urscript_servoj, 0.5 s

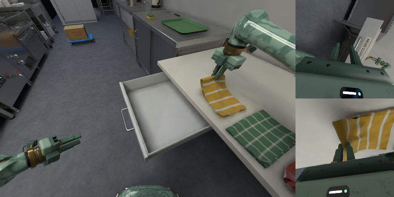R joints 105 46 -78 73 129 -124 -42, 632 -344 882, 0 1 -100, -93 -37 0, 12. L joints 34 98 -79 123 -113 -25 89, 379 338 703, 62 -57 -54, 40 -37 84, 32. Torso joints 167. Base. Head 0 50. Camera 225 0 1193, 64 0 -77, 0 -100 0
servoj([1.8409, 0.7990, -1.3552, 1.2677, 2.2560, -2.1690, -0.7267]) # right
rq_move(228) # right
servoj([0.5878, 1.7092, -1.3790, 2.1532, -1.9657, -0.4301, 1.5497]) # left
rq_move(181) # left
set_torso([0.167])
set_base([0.000, 0.000, 0.0000])
set_head([-0.0010, 0.8725])

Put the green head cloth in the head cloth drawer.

servoj([1.8887, 0.8548, -1.3498, 1.3496, 2.3097, -2.2020, -0.6904]) # right
rq_move(238) # right
servoj([0.5878, 1.7088, -1.3792, 2.1532, -1.9648, -0.4293, 1.5484]) # left
set_base([0.000, 0.000, 0.0003])
